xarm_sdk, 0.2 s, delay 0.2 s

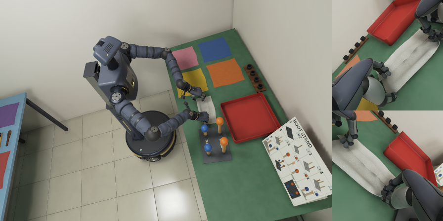R 587 -243 23, 1 0 -100, 97 24 1, 0, tips 15 38 125, 23 49 125, 8 49 124, -10 43 56, -22 42 51. L 570 -60 32, 4 -1 -100, -99 14 -4, 43, tips 15 -18 125, 23 -76 125, 7 -76 125, -10 -41 65, -21 -40 58. Base. Camera 590 -1017 1489, -16 52 -84, 98 -3 -21
right.set_servo_cartesian([587.1, -243.1, 22.9, 179.2, 0.0, 104.0])
right.set_gripper_position(0)
right.move_thumb(14.9, 37.9, 124.8)
right.move_index(22.7, 48.9, 125.2)
right.move_middle(7.8, 49.5, 124.2)
right.move_ring(-9.9, 43.2, 55.6)
right.move_little(-21.9, 42.0, 50.8)
left.set_servo_cartesian([569.6, -60.5, 31.8, -177.8, 0.0, -98.1])
left.set_gripper_position(379)
left.move_thumb(15.3, -18.2, 124.6)
left.move_index(23.5, -75.9, 125.5)
left.move_middle(6.6, -76.1, 125.3)
left.move_ring(-9.9, -40.6, 65.1)
left.move_little(-21.5, -39.6, 58.4)
base.move(0.0, 0.0, 0.0)

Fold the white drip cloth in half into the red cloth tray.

right.set_servo_cartesian([588.5, -242.5, 29.5, 179.2, 0.5, 103.6])
right.move_thumb(18.9, 70.6, 109.3)
right.move_index(19.4, 33.9, 118.6)
right.move_middle(4.8, 36.7, 117.3)
right.move_ring(-9.7, 42.8, 55.8)
right.move_little(-21.6, 42.0, 50.7)
left.set_servo_cartesian([564.4, -63.6, 40.0, -177.1, 0.3, -97.0])
left.set_gripper_position(392)
left.move_thumb(15.4, -17.7, 124.6)
left.move_index(23.6, -76.0, 125.9)
left.move_middle(6.6, -76.8, 125.7)
left.move_ring(-9.9, -40.5, 65.5)
left.move_little(-21.3, -39.7, 58.7)
base.move(-0.1, 0.0, 0.0)
